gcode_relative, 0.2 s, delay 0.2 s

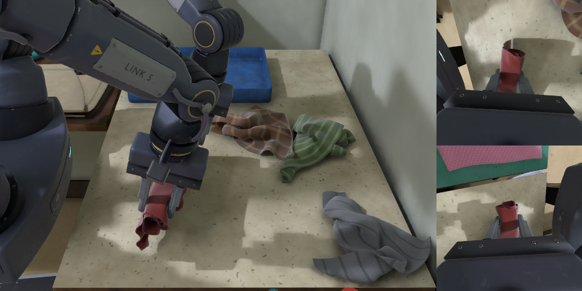R 361 -177 107, -24 4 -97, -95 19 25, 36. L 426 18 107, -24 5 -97, 95 -19 -25, 37. Base. Camera 398 -712 611, 9 80 -59, 99 -11 0

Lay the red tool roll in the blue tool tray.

T1 G91 G1 X-0.1 Y1.4 Z3.4 A0.0 B0.0 C0.0 S30.9
T2 G91 G1 X0.1 Y0.9 Z3.7 A0.0 B0.0 C-0.6 S32.6
